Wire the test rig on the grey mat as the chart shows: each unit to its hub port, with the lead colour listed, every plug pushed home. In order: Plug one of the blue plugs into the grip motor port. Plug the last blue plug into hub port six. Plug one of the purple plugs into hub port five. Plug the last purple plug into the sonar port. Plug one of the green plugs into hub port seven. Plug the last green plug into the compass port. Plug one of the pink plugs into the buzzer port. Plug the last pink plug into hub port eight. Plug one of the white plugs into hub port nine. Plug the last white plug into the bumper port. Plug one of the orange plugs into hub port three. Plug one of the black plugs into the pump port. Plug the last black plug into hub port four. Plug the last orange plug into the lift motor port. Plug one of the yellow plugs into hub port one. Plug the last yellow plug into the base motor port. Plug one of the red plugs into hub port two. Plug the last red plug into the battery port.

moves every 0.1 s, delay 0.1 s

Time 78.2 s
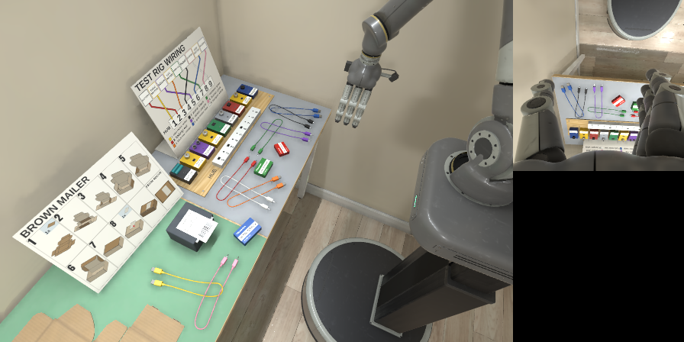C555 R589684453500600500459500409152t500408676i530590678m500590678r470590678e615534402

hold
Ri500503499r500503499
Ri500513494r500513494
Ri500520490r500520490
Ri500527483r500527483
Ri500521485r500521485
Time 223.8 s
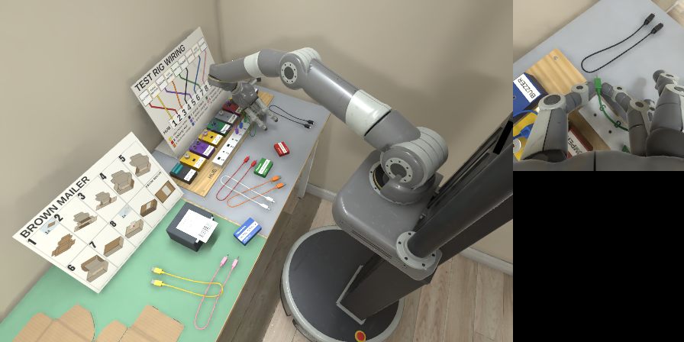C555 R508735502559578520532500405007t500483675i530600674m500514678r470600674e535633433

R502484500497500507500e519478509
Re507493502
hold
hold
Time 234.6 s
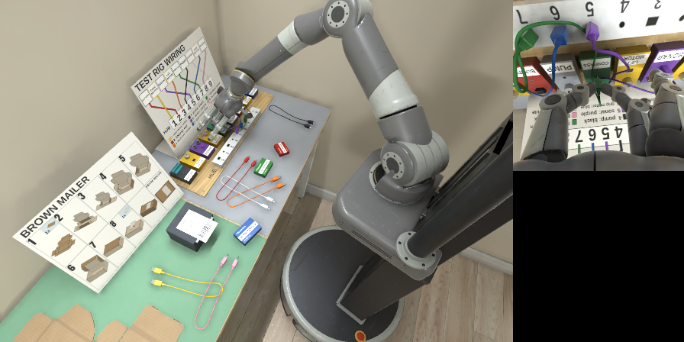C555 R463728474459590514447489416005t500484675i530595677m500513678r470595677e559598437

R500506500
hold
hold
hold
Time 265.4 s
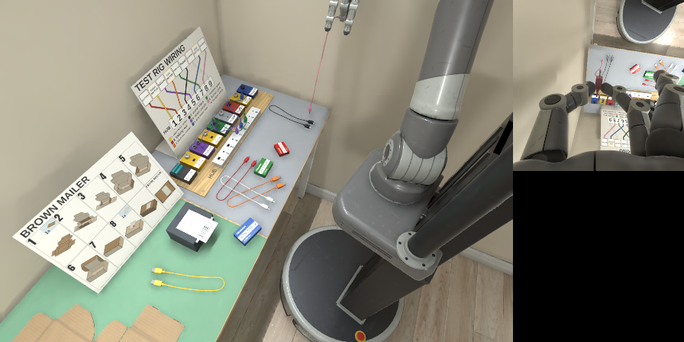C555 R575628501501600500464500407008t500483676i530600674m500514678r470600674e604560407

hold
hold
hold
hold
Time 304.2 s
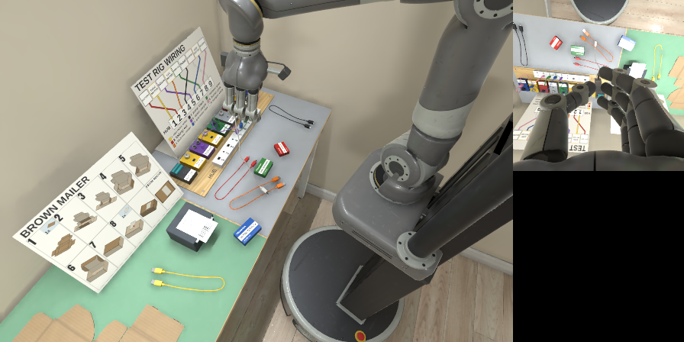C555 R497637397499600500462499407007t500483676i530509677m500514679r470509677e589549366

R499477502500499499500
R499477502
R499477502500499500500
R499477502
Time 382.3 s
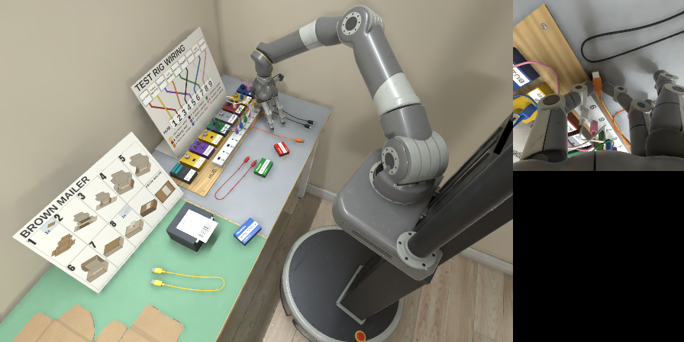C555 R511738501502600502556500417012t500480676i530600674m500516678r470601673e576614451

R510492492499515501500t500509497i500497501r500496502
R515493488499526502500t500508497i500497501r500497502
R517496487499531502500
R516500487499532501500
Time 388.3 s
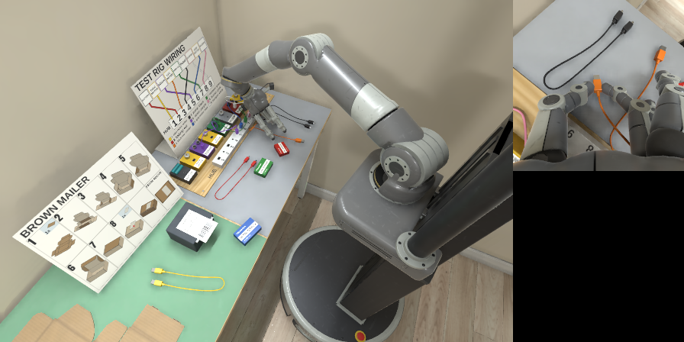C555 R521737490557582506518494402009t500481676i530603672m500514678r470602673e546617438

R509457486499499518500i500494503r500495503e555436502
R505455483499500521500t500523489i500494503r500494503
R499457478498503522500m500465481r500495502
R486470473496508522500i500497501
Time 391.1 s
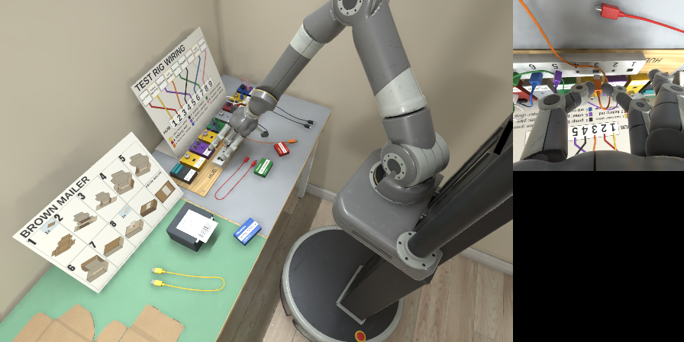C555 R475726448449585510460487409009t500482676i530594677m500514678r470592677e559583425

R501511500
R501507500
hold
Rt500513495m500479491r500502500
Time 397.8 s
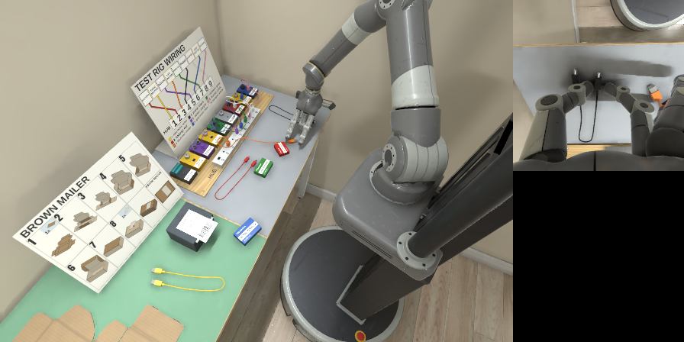C555 R557740483500600500450500413019t500478676i530624657m500521678r470625657e592589440

Rm500495500
Rt500505500m500494500
Rt500507499m500493499
R499501498m500494500
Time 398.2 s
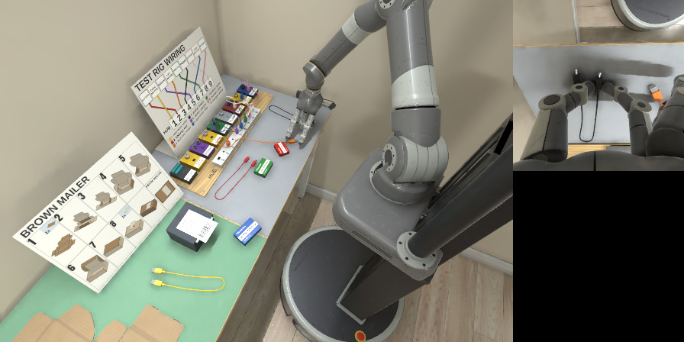C555 R558740483500600501450501413010t500481676i530624657m500515678r470625657e592588440

Rt500503500m500499500
Rt500503499i500499501m500495498r500498501
Rt500505497i500493506m500492496r500494505
Rr500493506
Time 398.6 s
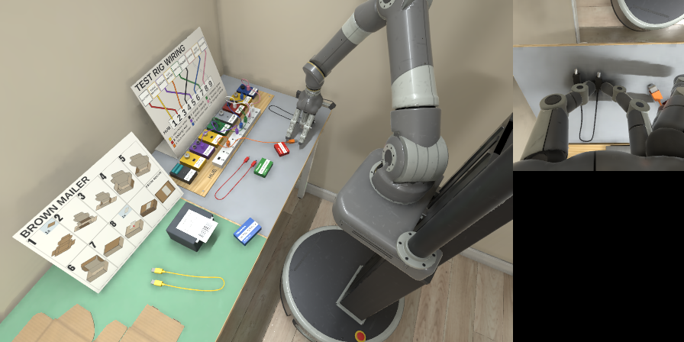C555 R557740483500600501450501413008t500482677i530624658m500514678r470623658e592588440

R500494500t500507498i500492506m500492497r500492506
R499483499i500492506r500492506
R499469499i500492506r500492506
R500458500i500492505r500492505
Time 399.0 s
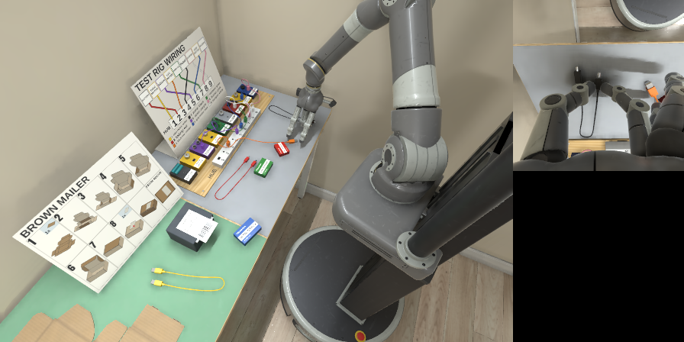C555 R557733483500600500450500413007t500483676i530612667m500514678r470612667e594584437

R492455504500496500500i500492505r500492505
R478460509499489500500i500493504r500493504
R462472515499482500500i500493504r500493504
R450487519499477500500
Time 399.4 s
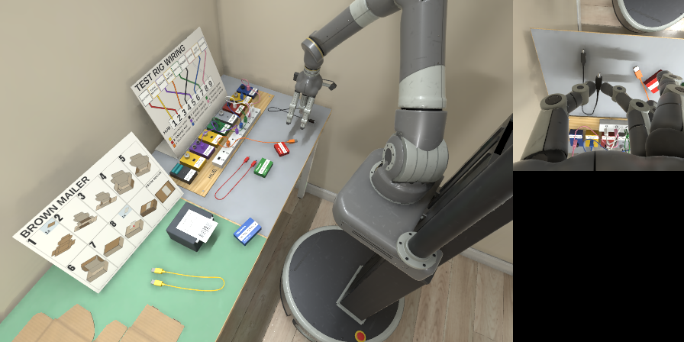C555 R548715486500600500464500407007t500483676i530603672m500514678r470603672e594578432

R444497521499474500500
R443500522500473500500
R444501522501473501500
R445501521501473501500
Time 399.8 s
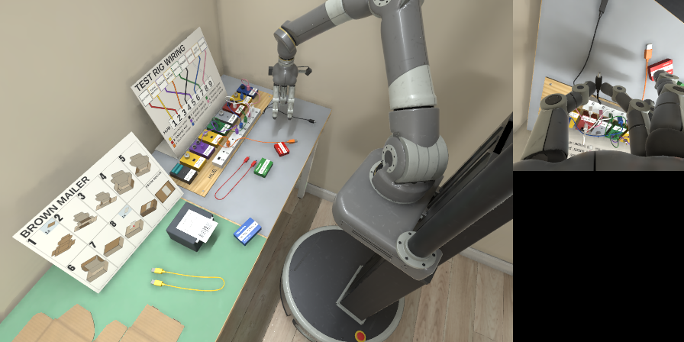C555 R523715496500600499505499400007t500483676i530601674m500514678r470600674e583590440

R452509518500477500500
R464523514500483500500
R479531508501490501500
R492531503
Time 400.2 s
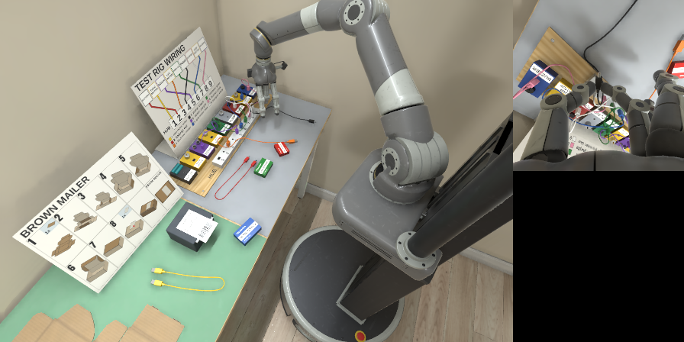C555 R507723501500600498532498405007t500483676i530600674m500514678r470600674e572606446

R499523501
R501511500501500501500
hold
hold
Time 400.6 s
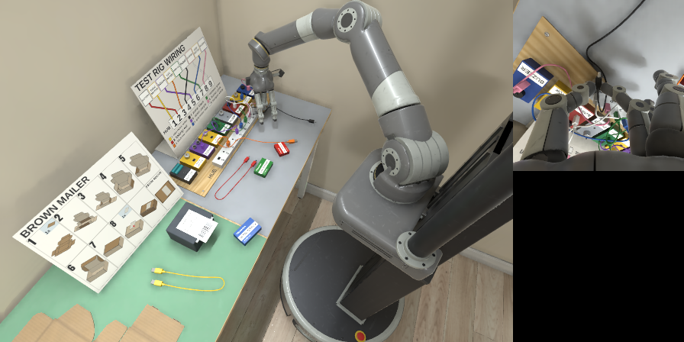C555 R506729502499600499533499405007t500483676i530600674m500514678r470600674e571609447

hold
hold
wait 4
R501507500500500499500
R501513500501500498500
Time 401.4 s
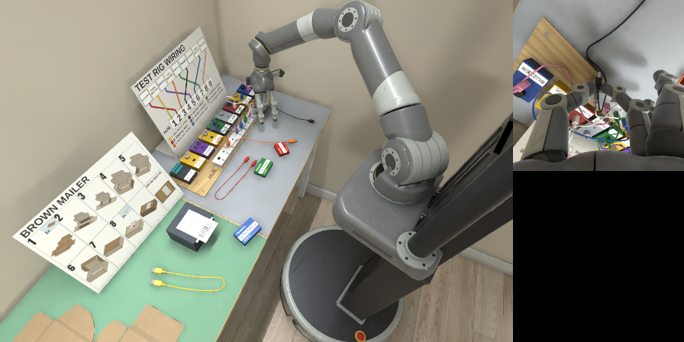C555 R506729502499600499532500405007t500483676i530600674m500514678r470600674e571609448

R500512500503500494500
R500507499504499488500
R501506499505499484500
R500506500506500482500
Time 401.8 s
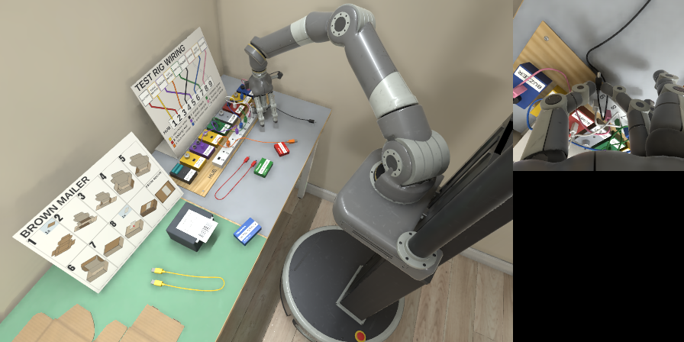C555 R507733502512599504533500406007t500484676i530600674m500514678r470600674e561612445

R500504500506500482500
R499503499506500481500
R499504500507500481500
R498505500507500481500
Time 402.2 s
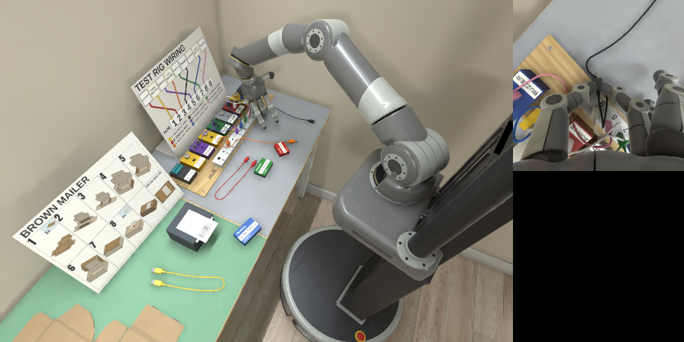C555 R508735502537592512533499406006t500484676i530600674m500513678r470600674e544621438

R499505499506500482500
R498506499506500484500
R497505499505500489500
R497504499503500493500
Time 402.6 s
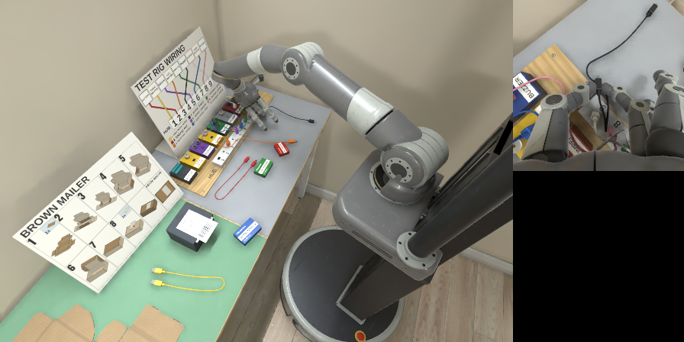C555 R508737502558579520533500405007t500484676i530600674m500514678r470600674e532635431

hold
R500500500
R502494500500499502500
R504487501499499504500
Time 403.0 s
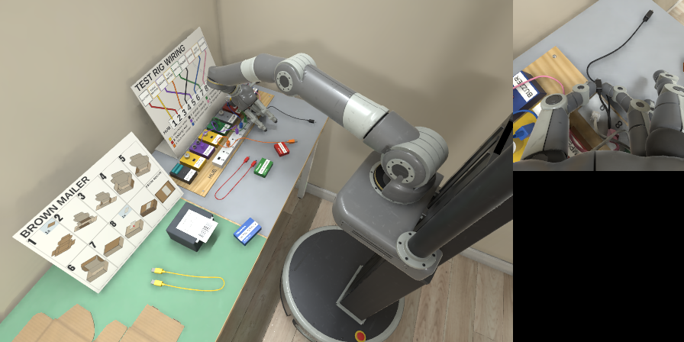C555 R508737502561577521533500405007t500484676i530600674m500515678r470600674e531635431

R505480502497500508500
R504478502496501511500
R502485501
R501495499499500502500
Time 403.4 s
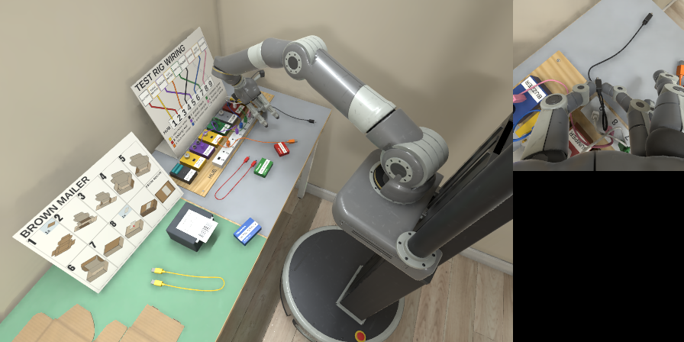C555 R509729503551584518533500405007t500484676i530600674m500515678r470600674e538621434

hold
hold
hold
hold
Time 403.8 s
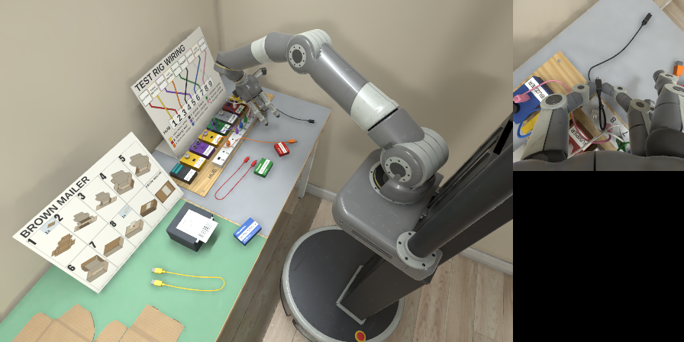C555 R509729502551584518533500406007t500484676i530600674m500515678r470600674e539621434

R504486496497500508500e523473508
R509471491494501517500t500510496i500503498m500482493r500503498e546447511
R512463486493506524500t500518492m500471486
R507467479491512528500t500524488i500499500m500464480r500499500
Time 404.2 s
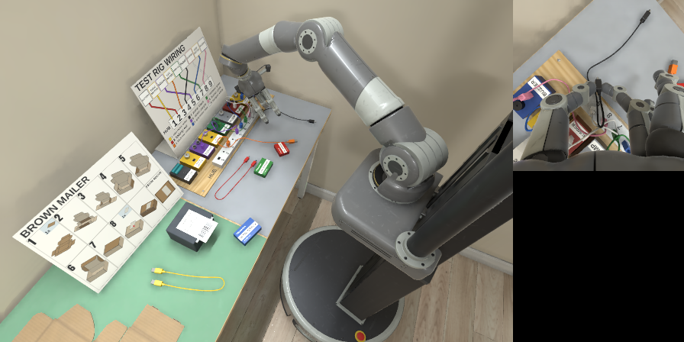C555 R511723501540590514532500405007t500484676i530601673m500514678r470601674e548610436

R499476474492520528500i500496502r500496502
R494487471493527526500i500494503r500495503
R488495470495529524500r500495503
R483498472498530523500i500496502
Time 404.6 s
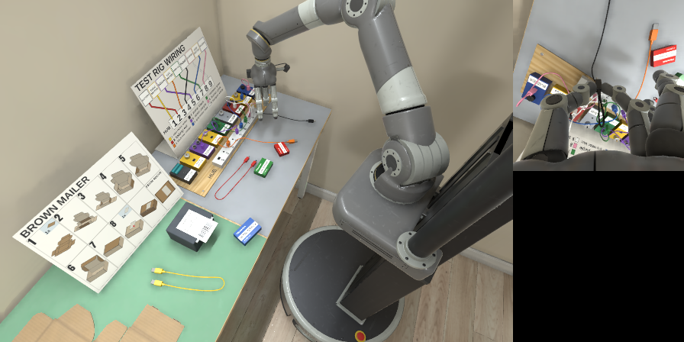C555 R509713488498600498499498400005t500485676i530598675m500513678r470598675e577588437

R472499480500528520500
R461500491501525517500
R453501504501519512500
R451501513501513507500
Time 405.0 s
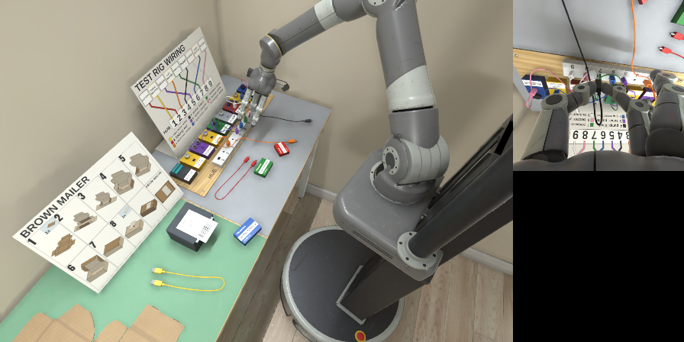C555 R495713481472596505461493408005t500485676i530595676m500513678r470596676e577585435

R451501517501509505500
R454504517501508504500
R467514512501506503500
R481524507501504502500
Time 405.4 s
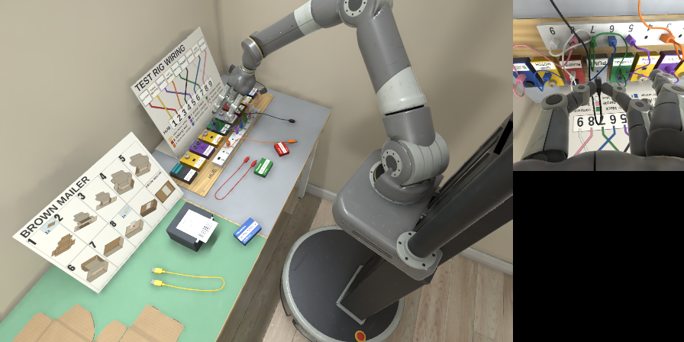C555 R476713488467594509450491414005t500485676i530595676m500513678r470596676e567592436

R491527504
R496525502
R499516500
hold
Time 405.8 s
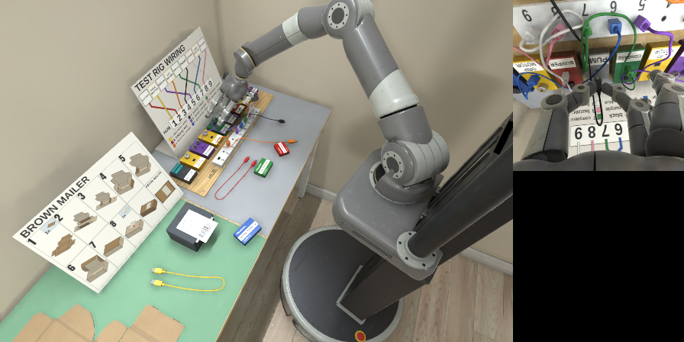C555 R470725490466593511447490416005t500485676i530595676m500513678r470596676e560601439

R501500500
hold
hold
R501506500502499503500
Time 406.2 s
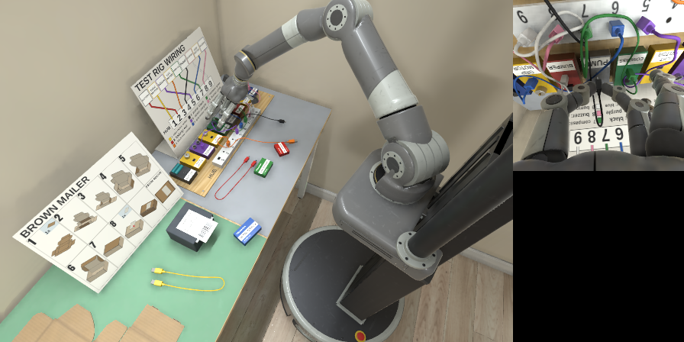C555 R471726490466593511447491416005t500485676i530595676m500513678r470596676e560601439

R501511500503499505500
R501512500
R500509500
R500505500500500501500
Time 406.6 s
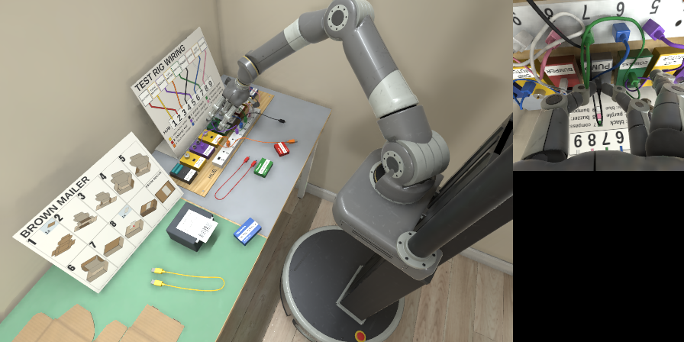C555 R471729490461591513448490415005t500485676i530595676m500514678r470596676e562603441

hold
R500503500
hold
hold
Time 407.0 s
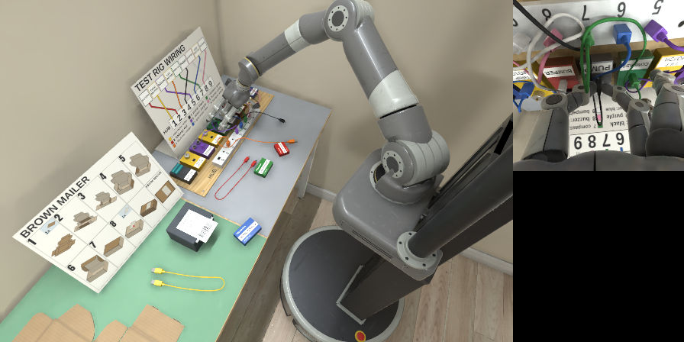C555 R471730490461591513448490415005t500485675i530595676m500514678r470596676e562603441

hold
hold
hold
hold
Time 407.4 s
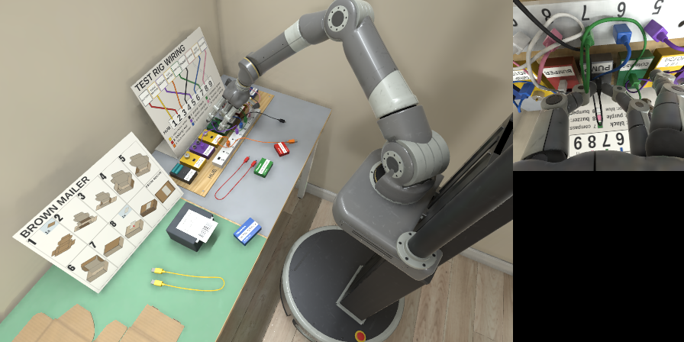C555 R471730490461591513448490415005t500485675i530595676m500514678r470596676e562603441

R500505500
R500508499
R500510499
R500511500
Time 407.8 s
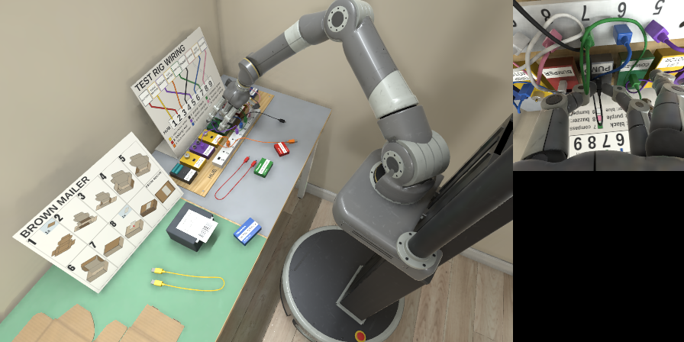C555 R471731490461591513448490415005t500485675i530595676m500514678r470596676e562604441

hold
hold
hold
hold
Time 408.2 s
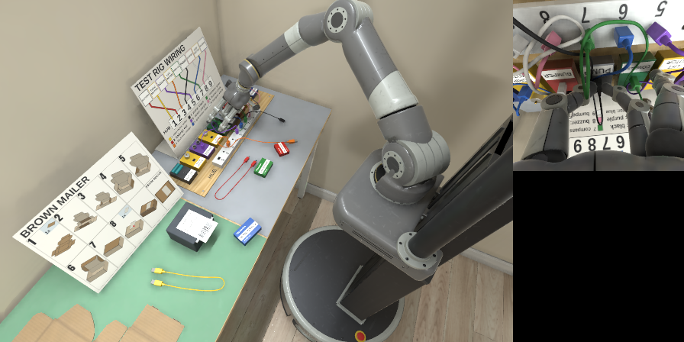C555 R471731490460591514448490415005t500486675i530595676m500514678r470596676e562604441

hold
hold
hold
hold
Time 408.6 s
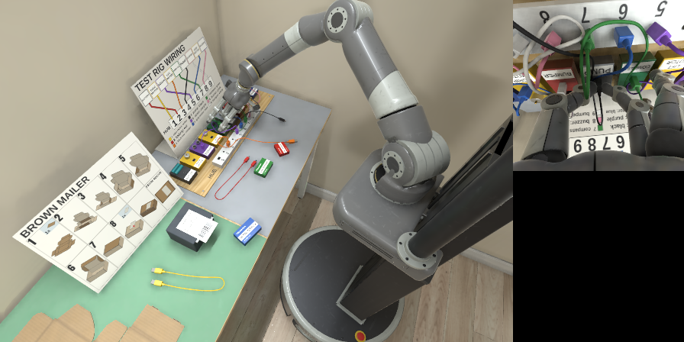C555 R471731490460591514448490415005t500486675i530595676m500514678r470596676e562604441

hold
hold
hold
hold
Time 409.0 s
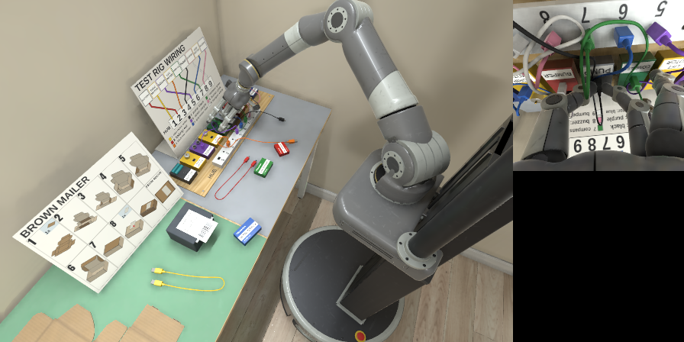C555 R471731490460591514448490415005t500486675i530595676m500514678r470596676e562604441

R500503500
R500500500t500522489r500499500
R499500500t500515493i500507497m500473487r500507496
Rt500503498i500517491m500491496r500517491
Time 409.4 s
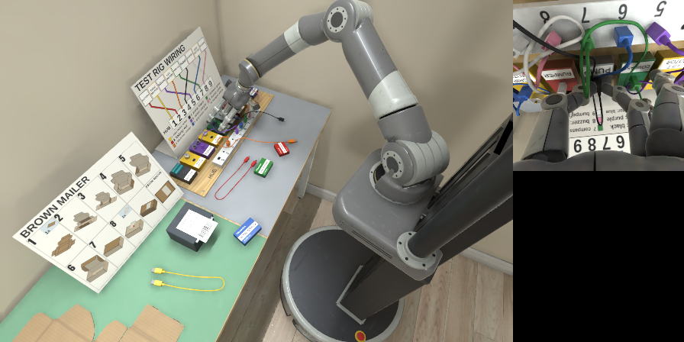C555 R471731490461591513448490415005t500485675i530595676m500514678r470595676e562604441

R500500500t500494501i500526483m500504500r500522487
Rt500493500i500521485m500506500r500518488
Rt500494500i500513489m500506500r500512491
Rt500495500i500506495r500508493
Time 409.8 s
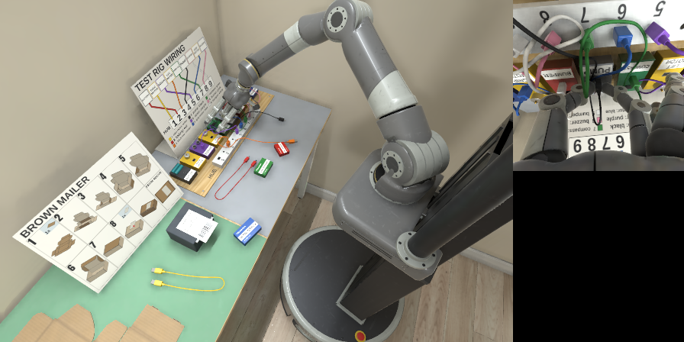C555 R471731490461591513448490415015t500480676i530621660m500518678r470618662e562604441

Rt500498500m500501500
Rt500500501r500503497
Rt500501500r500504496
hold
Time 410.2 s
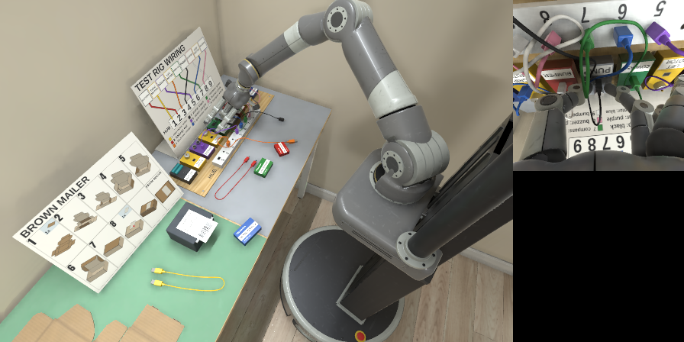C555 R471731490461591513448490415019t500478676i530625657m500520678r470622660e562604441

hold
R503488500
R508475501
R518467507
R527465514
